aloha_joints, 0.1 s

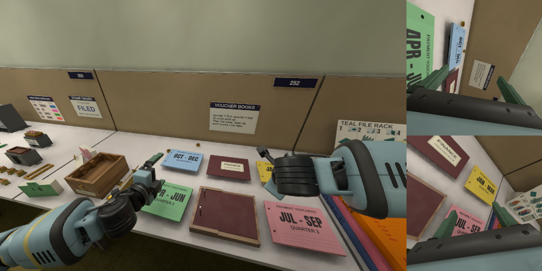R joints 137 31 -116 117 56 -81 41, 561 -163 979, 66 -22 -72, 53 -54 65, 80. L joints 57 58 -53 134 -15 -66 -13, 540 259 954, 98 0 -21, 21 0 98, 110. Torso joints 407. Base. Head 12 31. Camera 201 19 1336, 84 18 -52, 21 -98 0
[0.989, 1.018, -0.917, 2.334, -0.270, -1.145, -0.222, 1.00, 2.396, 0.537, -2.017, 2.048, 0.973, -1.416, 0.722, 0.73, 0.407, 0.000, 0.000, 0.000, 0.210, 0.542]

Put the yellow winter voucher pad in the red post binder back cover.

[0.992, 1.018, -0.916, 2.337, -0.266, -1.148, -0.225, 1.00, 2.392, 0.590, -2.110, 2.068, 0.788, -1.333, 0.658, 0.73, 0.405, 0.000, 0.000, 0.000, 0.212, 0.539]
